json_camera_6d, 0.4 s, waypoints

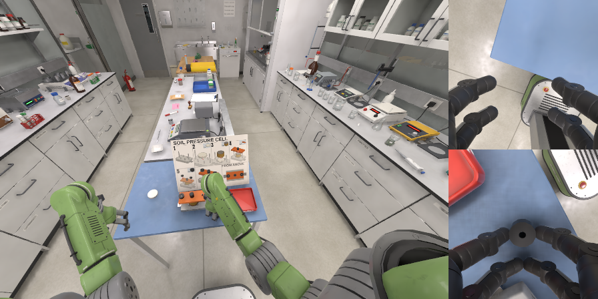R -45 319 761, 0 73 68, -40 62 -67, 24, tips 18 -20 146, 18 19 147, -18 7 144, -18 -7 144. L -449 328 619, 0 73 68, 90 -30 32, 56, tips 18 37 147, 18 -36 146, -18 -36 146, -18 36 146. Base. Camera 770, 0 -73 -68
{"right": {"position": [-0.045, 0.319, 0.761], "rotation": [0.916, 0.271, -0.296, -0.402, 0.624, -0.670], "gripper": 0.024, "thumb": [0.018, -0.020, 0.146], "index": [0.018, 0.019, 0.147], "middle": [-0.018, 0.007, 0.144], "ring": [-0.018, -0.007, 0.144]}, "left": {"position": [-0.449, 0.328, 0.619], "rotation": [-0.443, -0.607, 0.660, 0.897, -0.303, 0.323], "gripper": 0.056, "thumb": [0.018, 0.037, 0.147], "index": [0.018, -0.036, 0.146], "middle": [-0.018, -0.036, 0.146], "ring": [-0.018, 0.036, 0.146]}, "base": [0.000, 0.000, 0.000]}

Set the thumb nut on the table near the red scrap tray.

{"right": {"position": [-0.045, 0.312, 0.754], "rotation": [0.916, 0.271, -0.296, -0.401, 0.624, -0.671], "gripper": 0.040, "thumb": [0.018, -0.030, 0.146], "index": [0.018, 0.027, 0.147], "middle": [-0.018, 0.023, 0.146], "ring": [-0.018, -0.023, 0.146]}, "left": {"position": [-0.449, 0.328, 0.619], "rotation": [-0.443, -0.607, 0.660, 0.897, -0.303, 0.323], "gripper": 0.057, "thumb": [0.018, 0.036, 0.146], "index": [0.018, -0.036, 0.146], "middle": [-0.018, -0.036, 0.146], "ring": [-0.018, 0.036, 0.146]}, "base": [0.000, 0.000, 0.000]}
